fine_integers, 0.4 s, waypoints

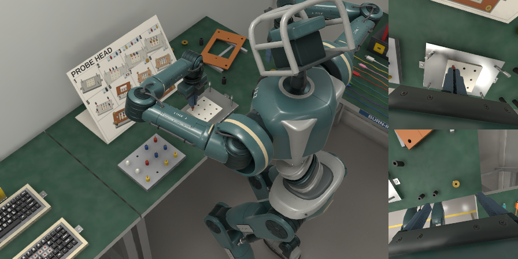R 301 -340 140, 1 0 -100, 0 -100 0, 110. L 404 35 74, -1 0 -100, 1 -100 0, 3. Base. Camera -385 871 1357, 43 -45 -78, -74 -68 -1
30131,-33996,14001,-31366,30,-87,11000,40423,3515,7419,31415,119,-127,321,0,0,0

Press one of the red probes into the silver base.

30177,-33948,14108,-31366,27,-90,11000,40423,3515,5819,31411,17,6,13,32,-33,-1
